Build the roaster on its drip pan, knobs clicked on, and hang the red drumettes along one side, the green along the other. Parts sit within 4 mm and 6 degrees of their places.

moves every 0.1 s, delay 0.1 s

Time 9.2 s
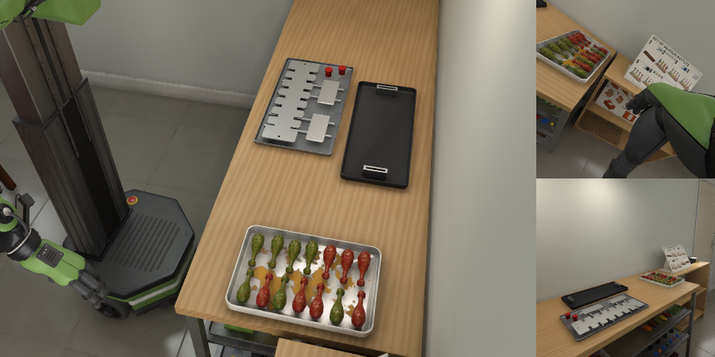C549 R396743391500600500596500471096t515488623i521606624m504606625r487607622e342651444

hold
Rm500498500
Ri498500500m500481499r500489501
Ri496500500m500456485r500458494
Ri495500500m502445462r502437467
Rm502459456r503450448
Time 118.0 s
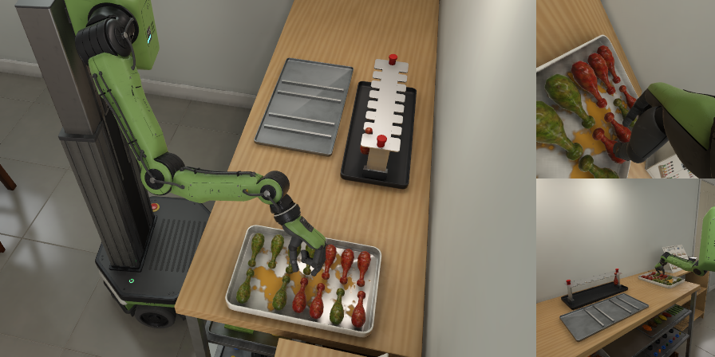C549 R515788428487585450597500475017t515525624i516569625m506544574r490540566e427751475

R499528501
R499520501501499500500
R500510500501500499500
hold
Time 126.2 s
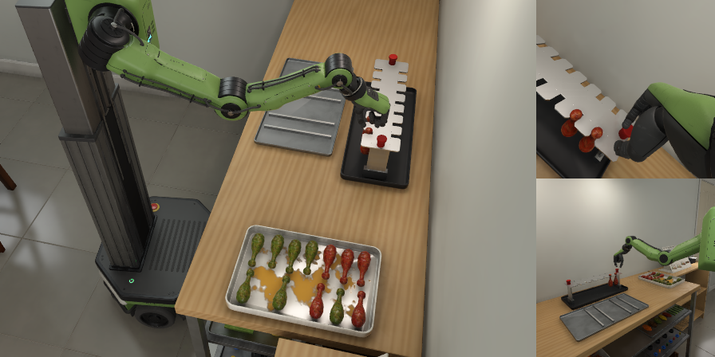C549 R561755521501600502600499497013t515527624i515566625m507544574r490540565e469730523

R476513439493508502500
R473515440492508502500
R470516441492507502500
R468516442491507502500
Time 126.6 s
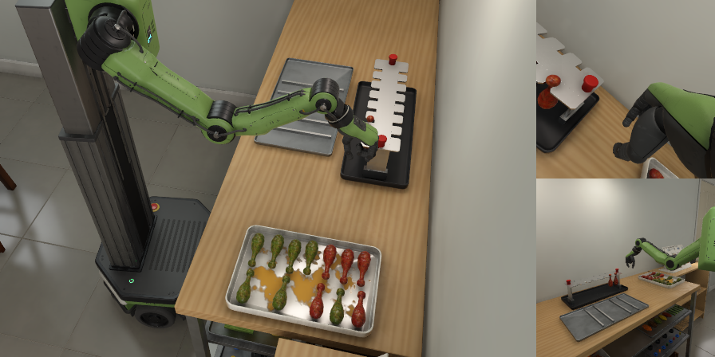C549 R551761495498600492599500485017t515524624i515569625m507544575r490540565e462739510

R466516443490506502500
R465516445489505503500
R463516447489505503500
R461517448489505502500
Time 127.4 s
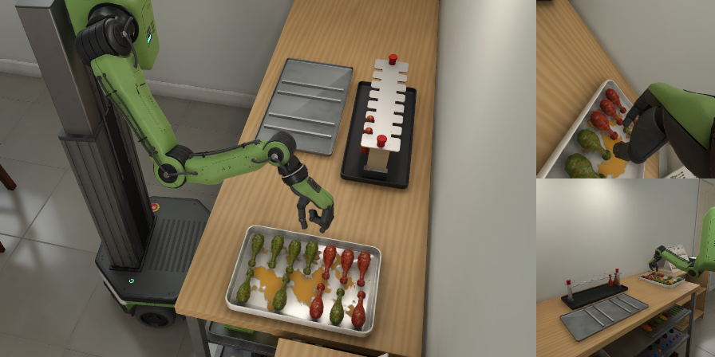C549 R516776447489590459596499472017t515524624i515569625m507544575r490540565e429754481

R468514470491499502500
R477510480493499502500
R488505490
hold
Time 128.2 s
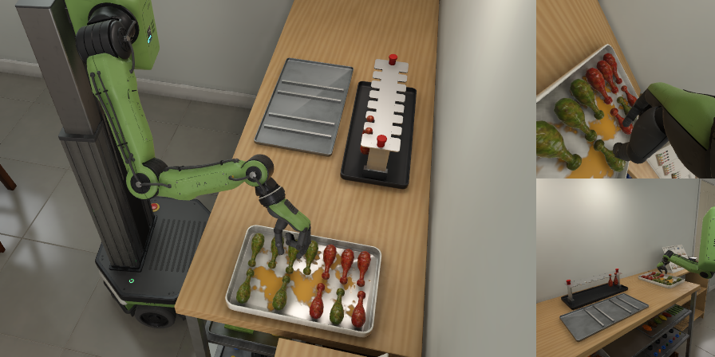C549 R506781437487585449596499474017t515524624i515569625m507544575r490540565e418754474

R500532500502498500500
R500534500502498500500
R500529501502499500500
R500520501502499500500
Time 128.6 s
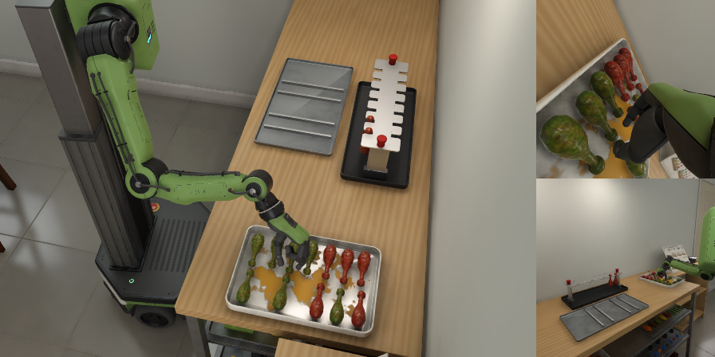C549 R506795437488587452597500476017t515524624i515569625m507544575r490540565e416756476

R500510501
hold
R500500500
Rt500503500i500498500
Rt500504500i500497500
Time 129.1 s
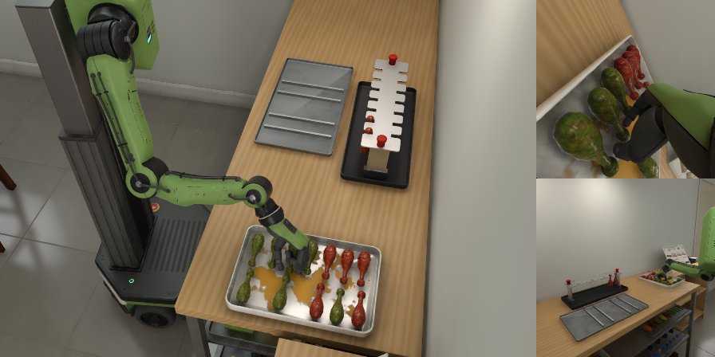C549 R506799437488587452597500477017t515525624i515569625m507544575r490540565e416757478

hold
Rt500503500i500497500
Rt500503500i500497500
Ri500497500
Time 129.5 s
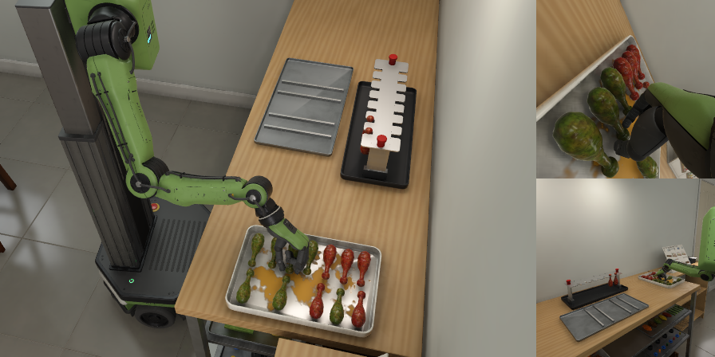C549 R506799437488587452597500477011t515529624i516566625m507544575r490540565e416757478

Rt500503500i500497500
Rt500503500i500497500
Rt500499500i499500500
Rt500502499i500497499m500500498r500500499
Rt500503499m500500497r500501498
Rt500504499i500496499m500500497r500500497
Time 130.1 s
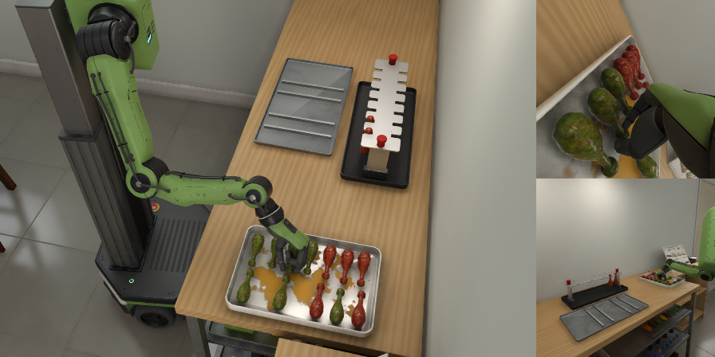C549 R506799437488587452597500477009t515530624i515563625m507544574r490540565e416757478

R500498500500500500500m500500497r500500497
R500490502499500500500m500500497r500501498
R501482503r500501498
R501477506499500501500m500500498
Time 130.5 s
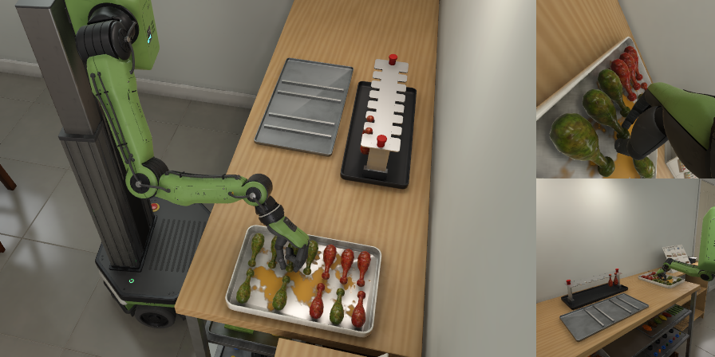C549 R506796437488587452597500477008t515531624i515562625m507544570r490541562e416757477

R502475509
R503475512500500500500
R504478515
R504481517502500500500
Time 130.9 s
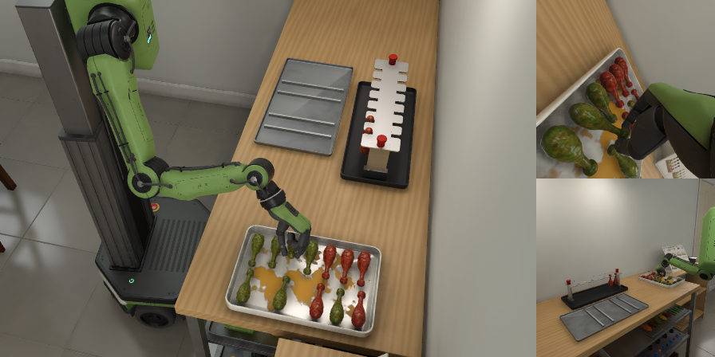C549 R507785442488587451597500477008t515531624i515562625m507544568r490541561e418756477

R504485516502500500500
R502492510
R501497504501500500500
hold
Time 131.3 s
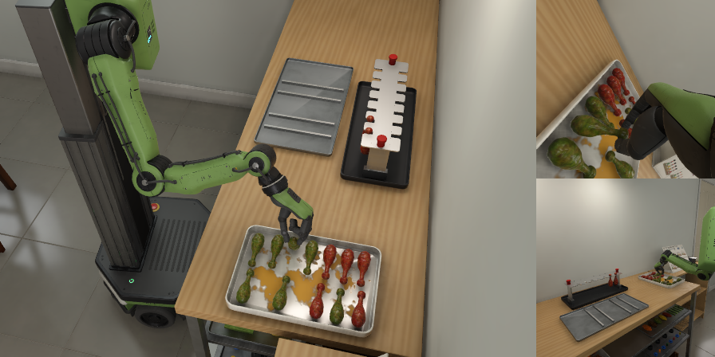C549 R508781447488588453597501477007t515531624i515562625m507544568r490541561e420756479

R500500500
Rt501505499i501496499
Rt501509498i501492498m500500498r500500499
R500498500t501512497i501489497m500500497r500501497
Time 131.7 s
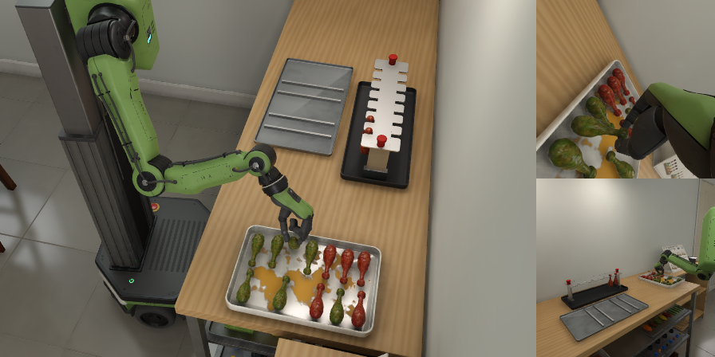C549 R508781447488588453597501477007t515532624i516562625m507544568r490541560e420757479

R500489500499500500500i502489497
R503477501m500500497r500501497
R513466504498498500500t501511497
R525461507498494500500m500501498
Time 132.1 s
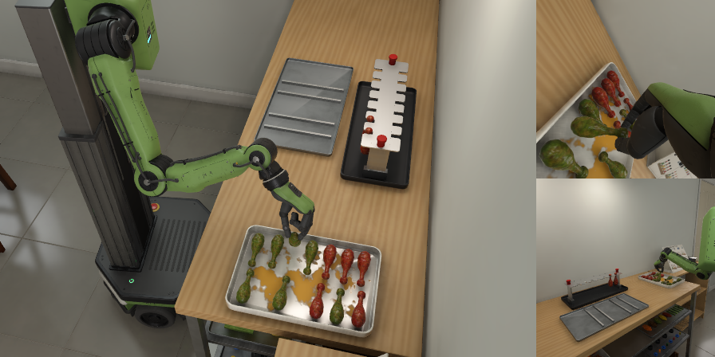C549 R509774447488587452597500477006t515532624i516561625m507544565r490542557e422756478

R538461513498489500500
R548465518498486500500
R552468521497484499500
R552469524496483498500t501513496i501487496r500501499
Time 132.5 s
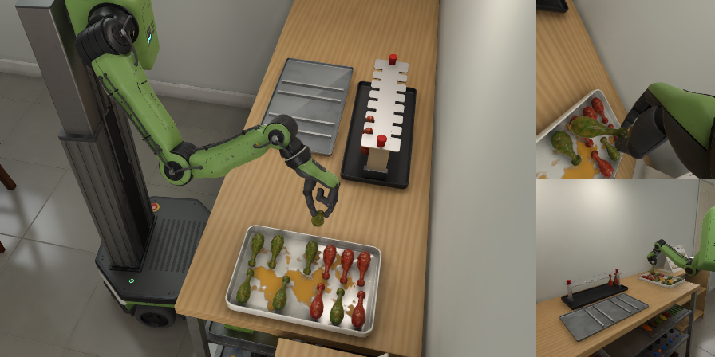C549 R527758453497586448600500493006t515532624i516561625m507545563r490543556e438750483

R550469527496483497500t502516495i502485494
R550469530495483497500t502518494i503482493
R548471533494482496500t503521493i504480492
R547471535493482496500t503524491i504478491
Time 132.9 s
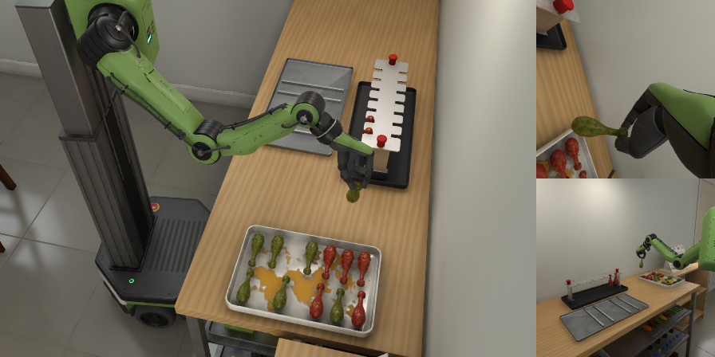C549 R549745464514582444598497519005t516533624i516561625m507545563r490543556e455741493

R545472537492483496500t503526489i504475489
R543471540492483495500
R540472543491483494500
R538472544490483494500t503525490
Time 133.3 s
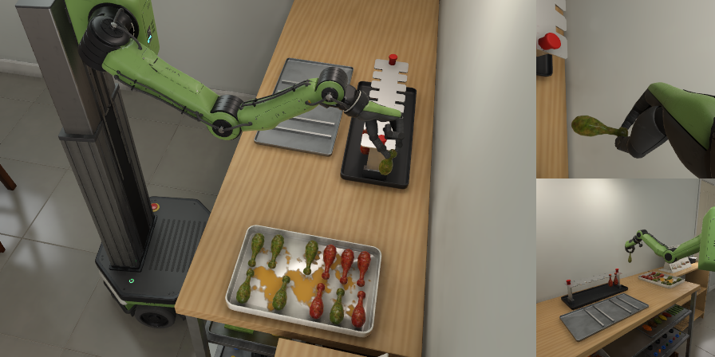C549 R569732480533573441590495544004t516534624i515561625m507545563r490543556e467730504

R534474544490484494500
R529476543490486494500
R521482535492489495500
R514487525494492497500t501518493i503482493m499500499
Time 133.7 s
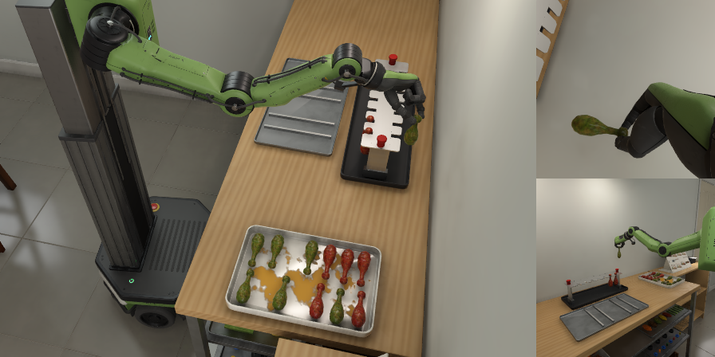C549 R584721499554560441576496565004t516534624i515561625m507545563r490543556e474717515

R507494513497496498500t501510497i502489497
R502498505
hold
hold
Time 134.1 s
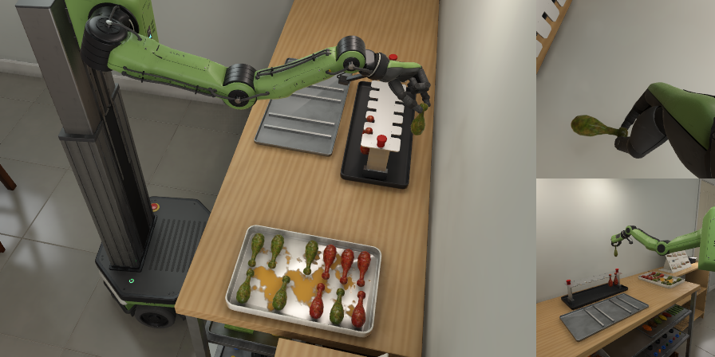C549 R586719502557557441574497568006t516533624i516561625m506545562r490543556e475716517

B500500501
B500500511
B500500529
R501500502 B500500546
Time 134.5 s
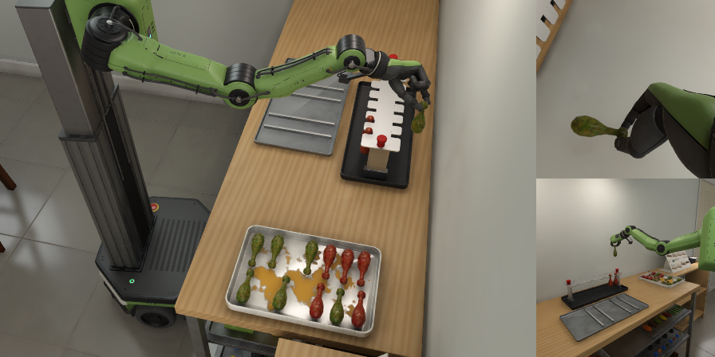C549 R587719506558557442572497569006t516533624i516561625m506545562r490543556e476716518

R501500504 B500500552
B500500547
B500500533
R499499497 B500500514
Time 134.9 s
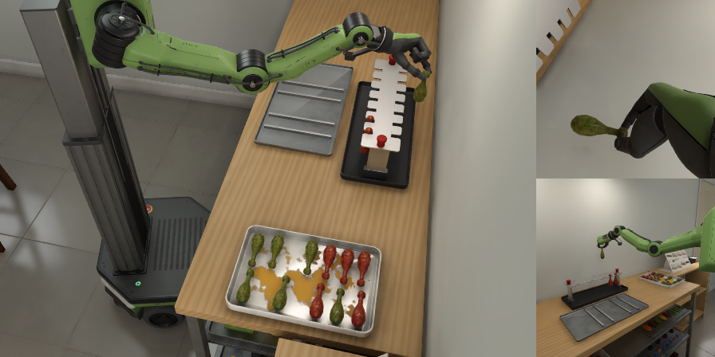C549 R594719539566557452561497579006t516533624i516561625m506545562r490543556e482716534

R499499496
hold
hold
hold
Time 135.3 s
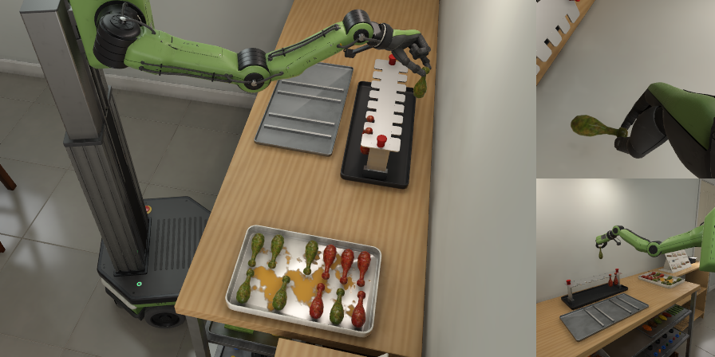C549 R594719539566557452561497579006t516533624i516561625m506545562r490543556e482716534

hold
hold
hold
R500502500
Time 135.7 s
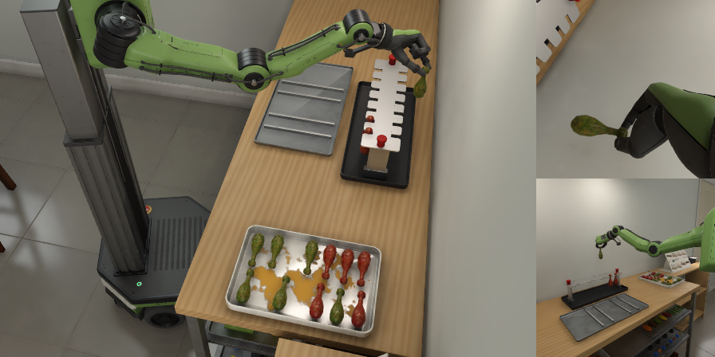C549 R594719539566557452561497579006t516533624i516561625m506545562r490543556e482716534

R500509500e500509500
R500517500e500518500
R500524500e500524500
R500526500e499525500
